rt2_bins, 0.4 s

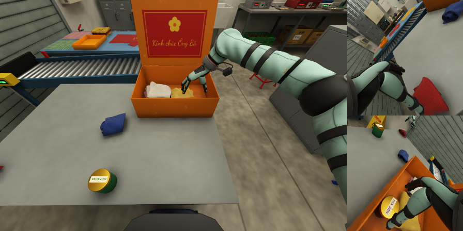R 631 -93 141, 0 -9 -100, 6 99 -9, 81, tips 13 -10 103, 18 88 105, 3 88 106. L 296 677 138, 0 0 -100, -100 -4 0, 81, tips 13 11 103, 18 -89 104, 3 -90 105. Base. Head 0 36. Camera 212 2 473, 64 0 -77, 0 -100 0

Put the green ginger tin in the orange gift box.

0 114 140 157 129 128 122 0 128 128 128 128 128 128 128 128 128 128 128 128 128 128 128 0 128 128 128 128 128 128 128 128 128 128 128 128 128 128
